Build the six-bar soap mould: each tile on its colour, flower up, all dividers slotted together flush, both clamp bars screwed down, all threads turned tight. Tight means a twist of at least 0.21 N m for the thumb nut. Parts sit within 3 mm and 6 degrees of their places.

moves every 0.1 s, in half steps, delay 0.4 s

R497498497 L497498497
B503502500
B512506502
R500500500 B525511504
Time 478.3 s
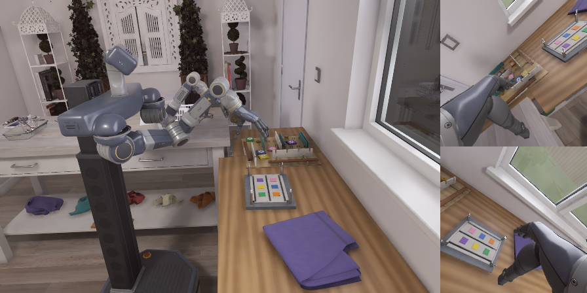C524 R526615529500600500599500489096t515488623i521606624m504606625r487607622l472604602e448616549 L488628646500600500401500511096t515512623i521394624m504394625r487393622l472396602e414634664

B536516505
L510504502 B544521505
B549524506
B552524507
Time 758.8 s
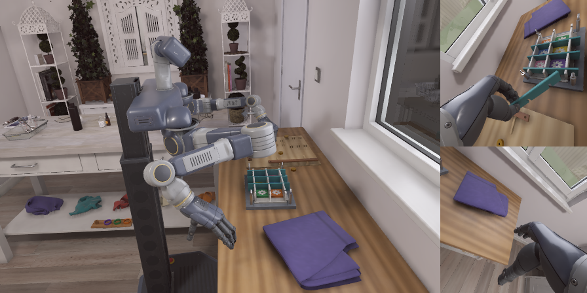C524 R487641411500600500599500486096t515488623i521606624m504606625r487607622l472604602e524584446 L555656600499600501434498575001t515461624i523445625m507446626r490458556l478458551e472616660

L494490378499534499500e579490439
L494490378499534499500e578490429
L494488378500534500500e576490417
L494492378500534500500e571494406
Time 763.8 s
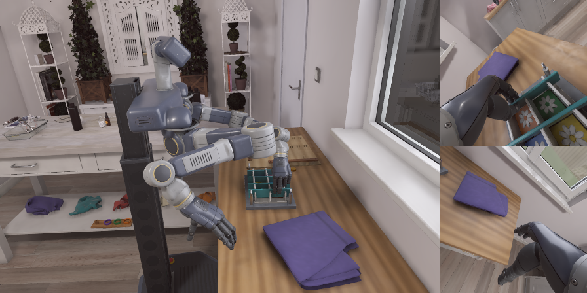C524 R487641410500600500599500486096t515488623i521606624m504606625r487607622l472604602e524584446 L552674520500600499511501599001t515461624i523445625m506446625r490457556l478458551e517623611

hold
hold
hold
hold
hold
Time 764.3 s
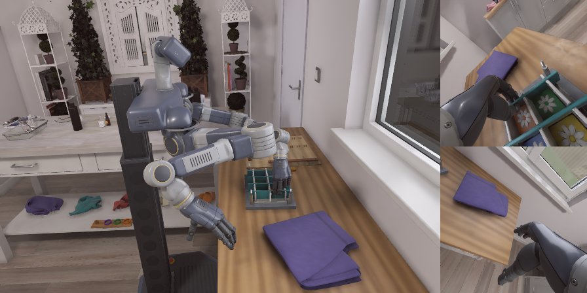C524 R487641410500600500599500486096t515488623i521606624m504606625r487607622l472604602e524584446 L552676520500600499511501599001t514461624i523445625m506446625r490457556l478458551e516624611

Lt499490497i499505499m500505498
L497496503t500499500i500501500m500501500
Lt500502500i500499500m500499500
L499496501t500502499i500497499m500497499
L499492501t500503499i500496499m500496499
L499488501t500505500i500494500m500493500r500501502l500501501
L497482503i500496500r500502506l501503503
L496474501r500501504l500501504
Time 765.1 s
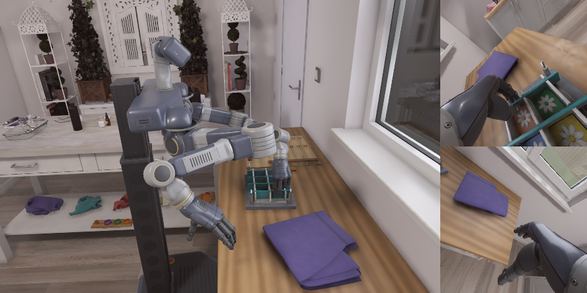C524 R487641410500600500599500486096t515488623i521606624m504606625r487607622l472604602e524584446 L552676520500600499511501599004t514463625i523444626m506445626r490457556l478458551e516624611

L499470501m500499500r500503504l500501503e507478502
L499470501i501500501r500501505l500501506e506482500
L499480501e503490500
L499488501
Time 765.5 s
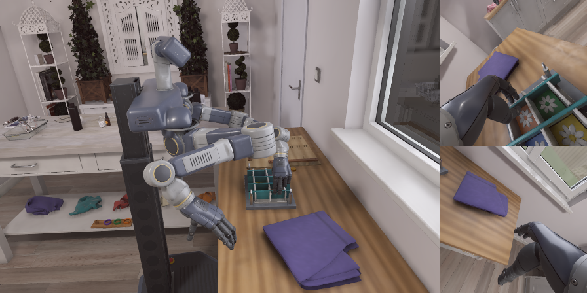C524 R487641410500600500599500486096t515488623i521606624m504606625r487607622l472604602e524584446 L552673520500600499511501599014t514468624i523438625m506439625r490458558l478459552e517623611

Lr500500502l501500501
L496498501
hold
hold
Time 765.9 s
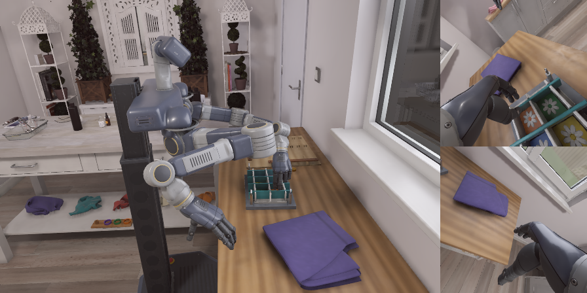C524 R487641410500600500599500486096t515488623i521606624m504606625r487607622l472604602e524584446 L552668520500600499511501599016t514469624i524438626m506438626r490460564l478461558e518620612

Li500499500
Lt500505501i499493501m500503497
Lt500518503i498479503m499514485
Lt500532501i496468501m499520467
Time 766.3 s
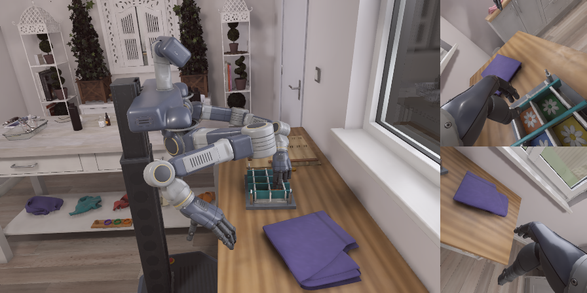C524 R487641410500600500599500486096t515488623i521606624m504606625r487607622l472604602e524584446 L552667520500600499511501599016t514469624i524438626m506438626r490460566l479461559e518620612

Lt501536498i493466497m500512460
Lt501527496i495476495m501505469
Li495488496m501501485
Lm501501493
Lm500500495
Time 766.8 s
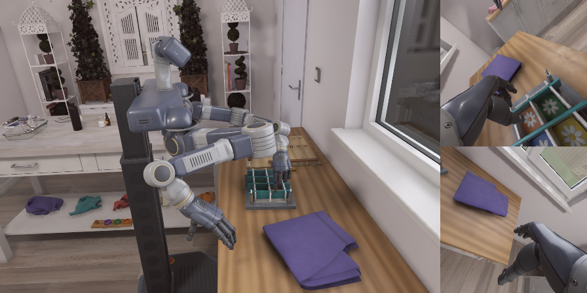C524 R487641410500600500599500486096t515488623i521606624m504606625r487607622l472604602e524584446 L552667520500600499511501599043t514491627i521412628m505456601r490460566l479461559e518620612

hold
hold
hold
hold
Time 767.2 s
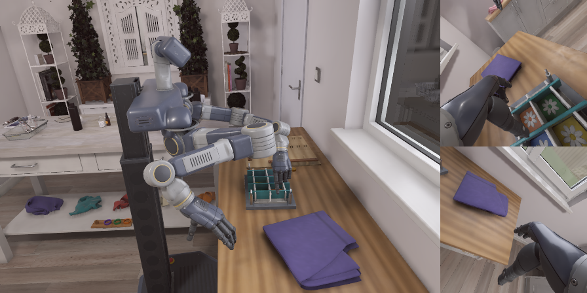C524 R487641410500600500599500486096t515488623i521606624m504606625r487607622l472604602e524584446 L552667520500600499511501599071t515512623i515394624m506457577r490460566l479461559e518620612

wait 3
L500478506t500489501i500512502
L502460511500498500500t500484501i500519498
L505458520500486500500t500484497i500517496
L509468527500470500500t500487491i500514486
L514476539500460500500t501487483i501511485e486482547
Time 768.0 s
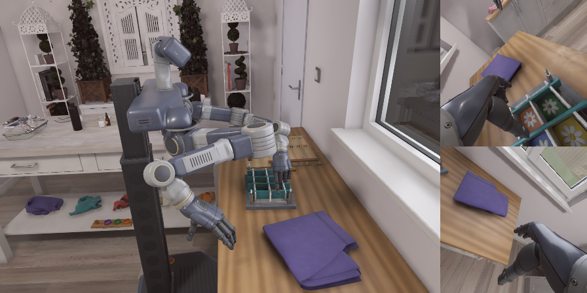C524 R487641410500600500599500486096t515488623i521606624m504606625r487607622l472604602e524584446 L552667520500600499511501599071t515512623i515395623m506457574r490460566l479461559e518620612

L516484547500454500500i501510489e483482550
L517490549500452500500t500489491i501508496e481482550
L516494547500452500500t499497497i500503499
L516498547500452500500t500496499i500503500
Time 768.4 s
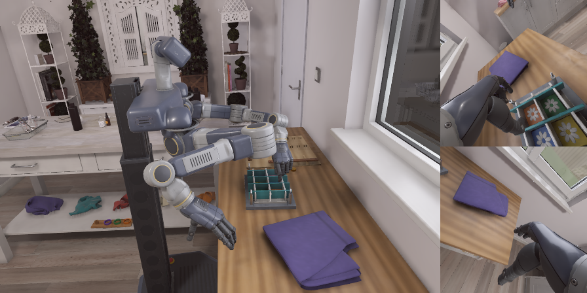C524 R487641410500600500599500486096t515488623i521606624m504606625r487607622l472604602e523584446 L554658526500600499492501600035t516489616i515421612m506457574r490460566l479461559e516615619

L517502549500452500500t500500499i500502499
L519502550500450500500t501496499i501505498m500500498r500499499l500499499
L517502549500450500500t500499500i500501500m500499500r499500500l500500501
L516502550500452500500t500496499i500504499m500500499r500500499l500500499e486484523
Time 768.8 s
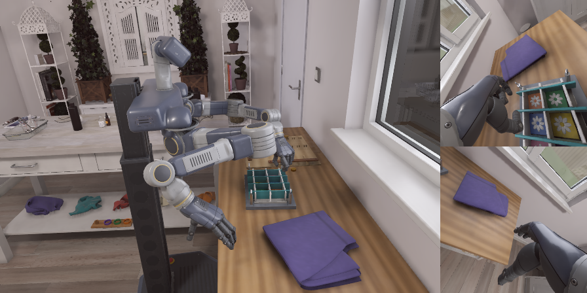C524 R487641410500600500599500486096t515488623i521606624m504606625r487607622l472604602e523584446 L559657536500600499456501590024t516481607i516427608m506457574r490460566l479461559e512612629

L516504550500452500500t500500501i499498501m500500501r500500501l500500501
L517502549500452500500
L517502549500450500500t500501501
L516502547501450499500i500499500
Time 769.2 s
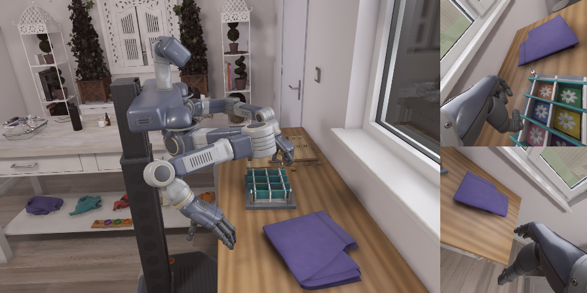C524 R487641410500600500599500486096t515488623i521606624m504606625r487607622l472604602e523584446 L563658546500600499429501571020t516478606i517430607m506456574r490460565l479461559e509611635

L517504549501452499500e500496500
L517504549500452500500e501494499
L517502549500452500500e503496497
L517502549500452500500
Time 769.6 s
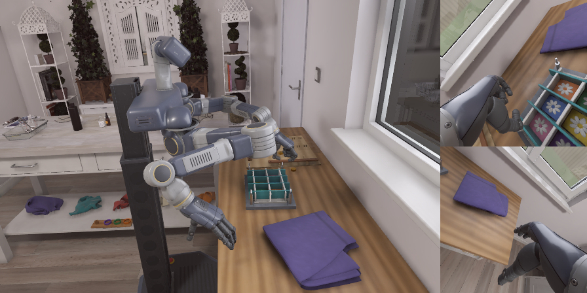C524 R487641410500600500599500486096t515488623i521606624m504606625r487607622l472604602e523584446 L567658557501600499408501540020t516478607i517429608m506457574r490460566l479461560e506609638

L517504549500450500500
L517504549500450500500
L516502547501452501500e510498488
L516502547501452501500e510496488
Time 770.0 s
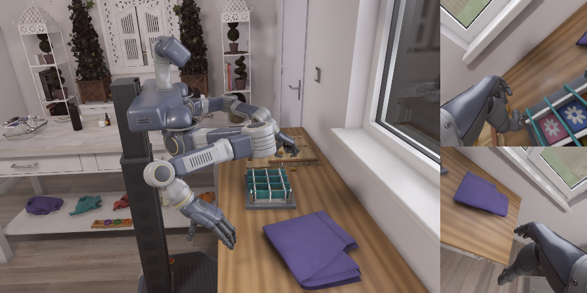C524 R487641410500600500599500486096t515488623i521606624m504606625r487607622l472604602e523584446 L572659569501600500400501499020t516478607i517429608m506457574r490460566l479461560e506609638

L517502549500452500500e512500484
L519504548500452500500e511502485
L517504549500452500500e514504479
L517502549500452500500e514502479
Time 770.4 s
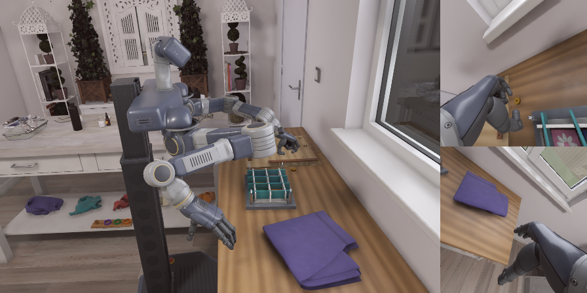C524 R487641410500600500599500486096t515488623i521606624m504606625r487607622l472604602e523584446 L576660580500600500407500462020t516478607i517429608m506457574r490460566l479461560e508609636

L516502547500452500500e514500479
L517504549500452500500e515504475
L519508548500452500500e515506472
L516514547500452500500e515502472
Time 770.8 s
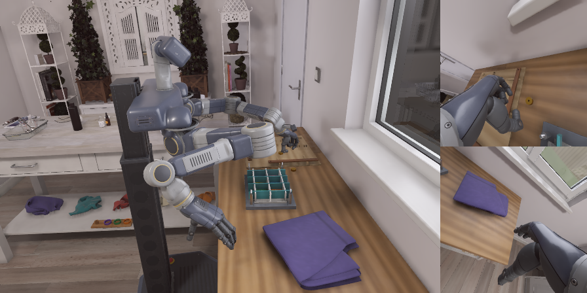C524 R487641410500600500599500486096t515488623i521606624m504606625r487607622l472604602e523584446 L581661590500600500428500431020t516478607i517429608m506457574r490460566l479461560e510610632

L515518546501452499500
L514524542501452499500
L512532537500454500500
L511538530500460500500
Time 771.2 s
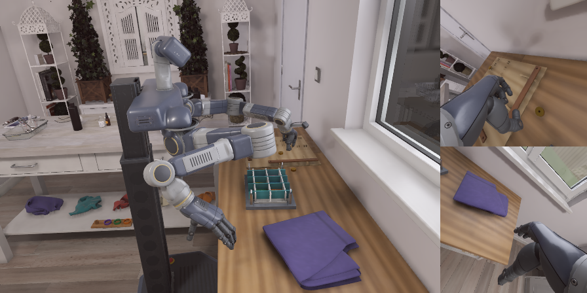C524 R487641410500600500599500486096t515488623i521606624m504606625r487607622l472604602e523584446 L585663601500600500458500409020t516478607i517429608m506457574r490460566l479461560e513610627

L507544523500470500500
L504546516500484500500
L501544510
L500530506
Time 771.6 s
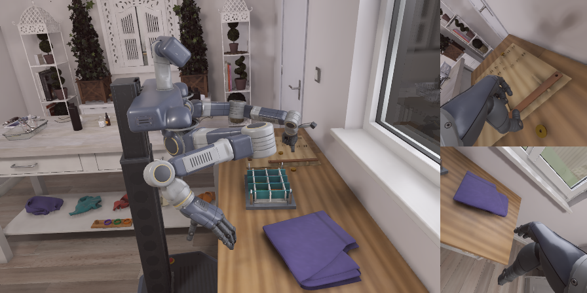C524 R487641410500600500599500486096t515488623i521606624m504606625r487607622l472604602e523584446 L588670609500600500492500400020t516478607i517429608m506457574r490460566l479461560e517613619

L497512503501500499500
hold
L499500501
hold
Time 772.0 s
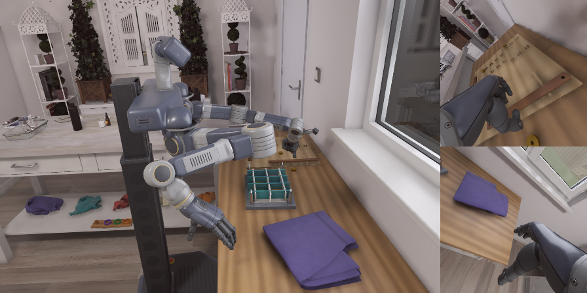C524 R487641410500600500599500486096t515488623i521606624m504606625r487607622l472604602e523584446 L589679611499600500499500400020t516478607i517429608m506457574r490460566l479461560e517617615

hold
hold
hold
hold
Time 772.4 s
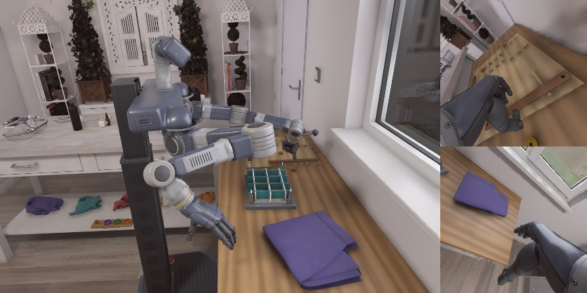C524 R487641410500600500599500486096t515488623i521606624m504606625r487607622l472604602e523584446 L589680611500600501499501400020t516478607i517429608m506457574r490460566l479461560e517618614

L497496503
L499494501
L499498501
hold
L497502503
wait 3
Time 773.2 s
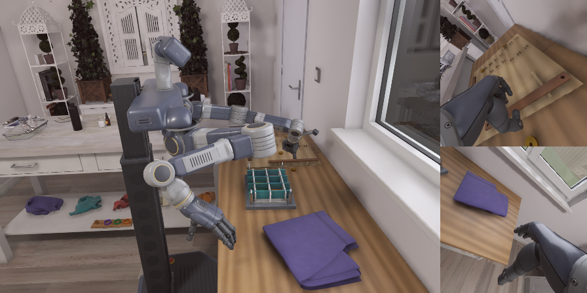C524 R487641410500600500599500486096t515488623i521606624m504606625r487607622l472604602e523584446 L589680611500600500499500400020t516478607i517429608m506457574r490460566l479461560e517618614

hold
L497500500
hold
hold
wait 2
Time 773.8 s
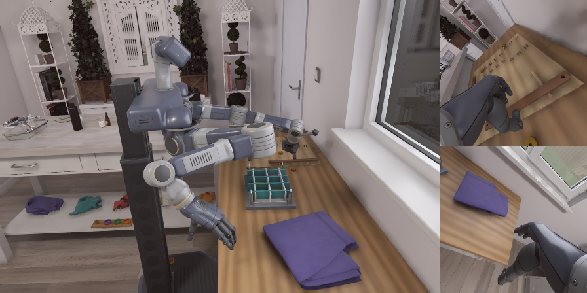C524 R487641410500600500599500486096t515488623i521606624m504606625r487607622l472604602e523584446 L589680611500600500499500400020t516478607i517429608m506457574r490460566l479461560e517618614

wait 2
L497506503499500499500
L500514503
L500520503
L499524501
L497522503
L497518503
